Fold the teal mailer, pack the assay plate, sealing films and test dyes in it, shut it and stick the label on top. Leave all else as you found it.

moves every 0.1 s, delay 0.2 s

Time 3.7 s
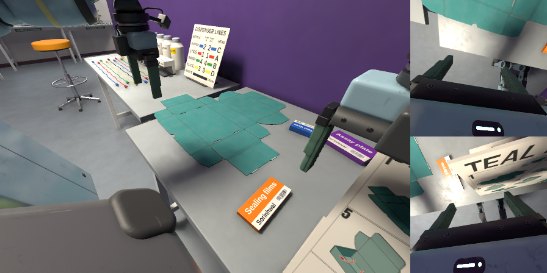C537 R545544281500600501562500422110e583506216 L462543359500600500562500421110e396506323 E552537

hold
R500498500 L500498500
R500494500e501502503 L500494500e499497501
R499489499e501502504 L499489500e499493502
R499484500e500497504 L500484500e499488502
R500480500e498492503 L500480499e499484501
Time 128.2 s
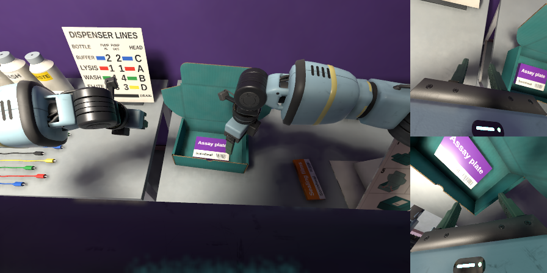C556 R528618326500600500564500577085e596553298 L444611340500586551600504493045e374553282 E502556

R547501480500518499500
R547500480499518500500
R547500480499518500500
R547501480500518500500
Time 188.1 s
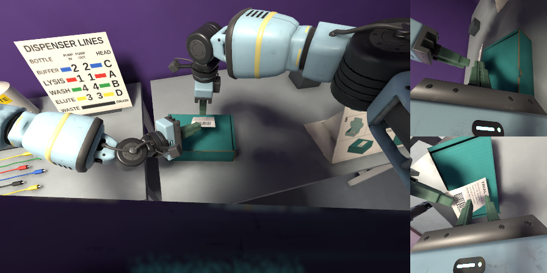C556 R498605351495600500503500600027e561536306 L494607336573527563500592461000e389551296 E502556

R501521499499499500500 L505523499499500500500
R500519500 L502520495498500500500
R500519499499500500500 L500518493497500500500e504509501
R501520498499500500500 L500517493497500500500e504507501
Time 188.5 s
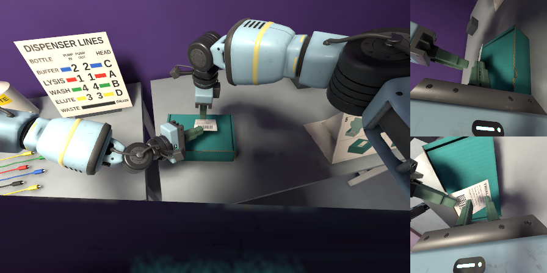C556 R498611350495600499502501600027e561540306 L496613336573528563500592460000e391557296 E502556

R501520499 L500516494497500500500
R501519500500499500500 L500514496498500500500
R500519499 L500509497
R500516500
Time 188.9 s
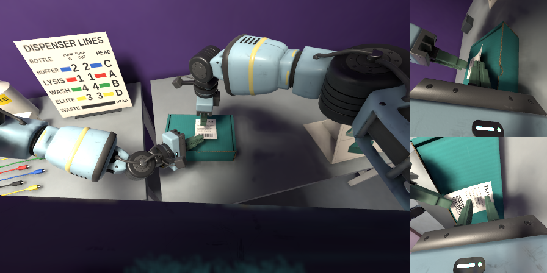C556 R498619350495600498502502600027e560545306 L496621333573530562500590456000e393561296 E502556

R500515500e496506499
R500514500 L500500500499500501514
R500511500502500500500 L500498500
R500511500504500500500 L500496500
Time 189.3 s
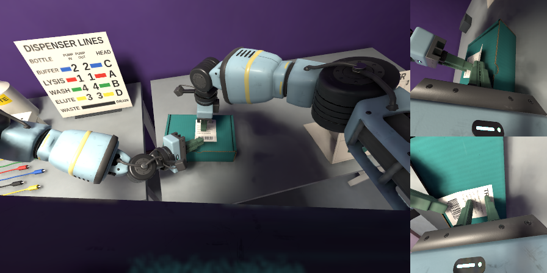C556 R498627350496600498501502600027e559549306 L496623333573531562500590456000e393562296 E502556

R500511499503500500500 L500496499
R500511499 L499497499
L499495494
R500509499 L500493488
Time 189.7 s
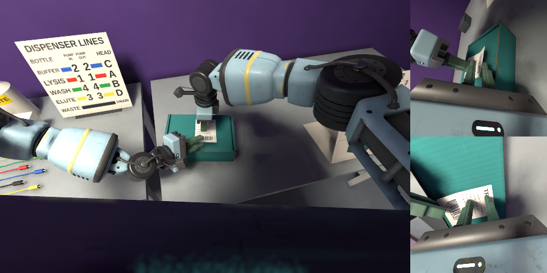C555 R498627351496600502501498600027e559548306 L496622333572532561499589455014e393561297 E502556

R500502497 L500491484
R500494493 L499491484
R500493480 L493492487e486503489
R500495471 L486494490e481503485
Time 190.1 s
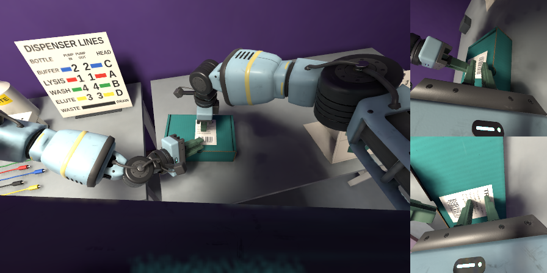C556 R498627350496600501501499600027e560548306 L496619327572532561499589455014e392560295 E502556

R500503478 L483496491e481499486
R500508492 L483497492e483496487
R500511500 L483497493e483496486
R500511501 L484497493500500499500e483499484
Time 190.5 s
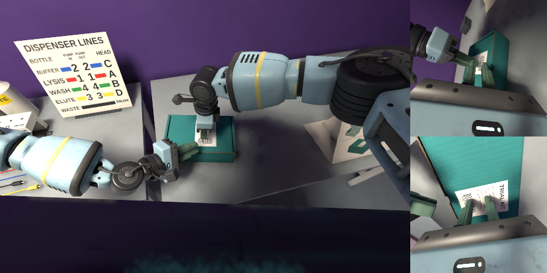C556 R498625341496600503501497600027e565545306 L491616322572532561499589455014e385560291 E502556

R500509500497500500500 L491498495e489502489
R500509500494500500500
hold
hold
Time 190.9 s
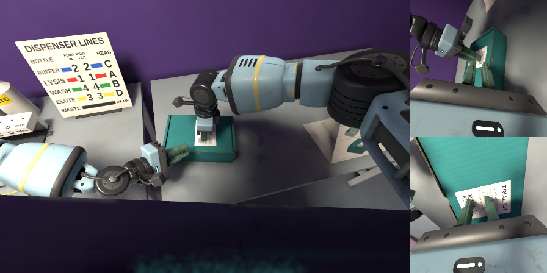C555 R498627341496600502501498600027e564547307 L485615320572531562500589455014e378560285 E502556

hold
L499500501
hold
R501499499 L494498501500500500514
R503482499e506487501 L484493500
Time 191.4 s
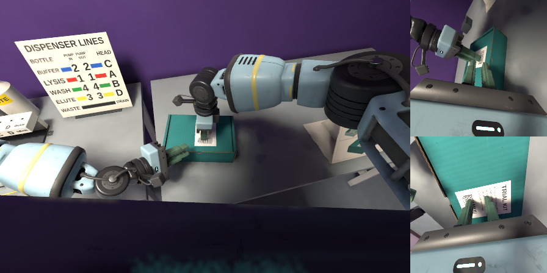C555 R498627341496600499502501600027e564547307 L485615320573531561500589455014e378560285 E502556

R509465500498500501540e514477500 L476489498500500500521
R518459500499500501540e522474498 L475488496
R527465499500500500537 L475489496500500500514
R533471499 L475489498
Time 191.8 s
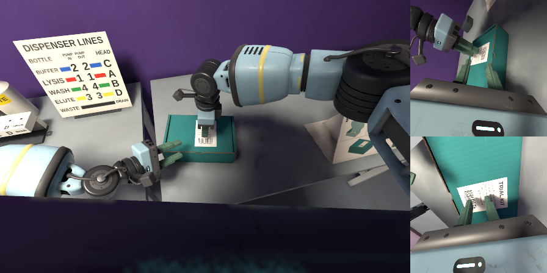C556 R500619340496600498502503600033e567542306 L479612319572531561500589455041e372557279 E502556

R535474499499500500500 L475489498500500500515
R535474499 L475489498
R527480499 L481492498
R513491500 L491496499
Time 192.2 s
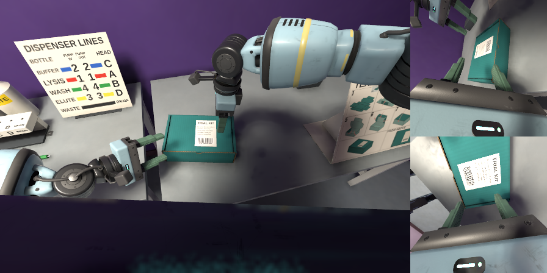C556 R514605340495600498502502600070e581533304 L467608317572531561500589455069e363552266 E502556

hold
hold
hold
hold
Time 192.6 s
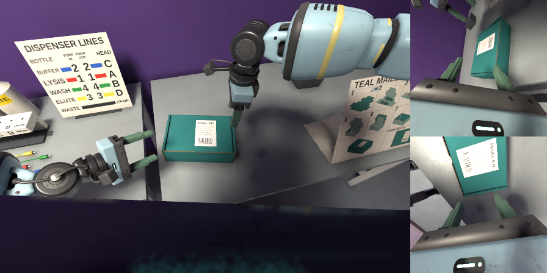C556 R521600340495600497501503600070e588531302 L462605317572531561499589455070e360550260 E502556

hold
R500501499
hold
hold
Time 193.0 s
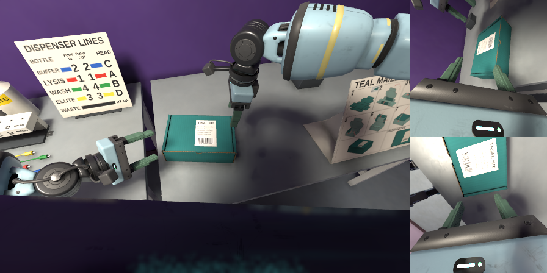C556 R521600340495600497502503600070e587531302 L462605317572531562499589455070e360550260 E502556

hold
hold
hold
hold
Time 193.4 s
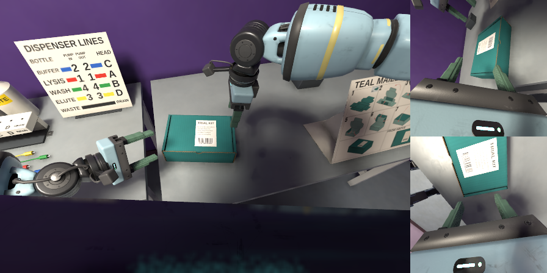C556 R521600340495600497502503600070e587531302 L462605317572531562499589455070e360550260 E502556

hold
hold
hold
hold
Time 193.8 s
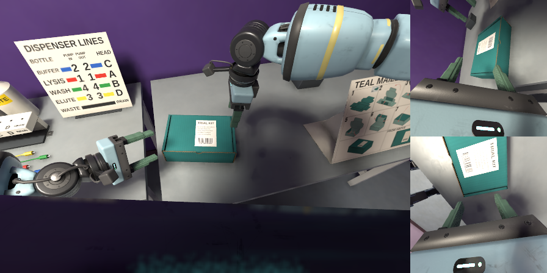C556 R521600340495600497502503600070e587531302 L462605317572531562499589455070e360550260 E502556

done
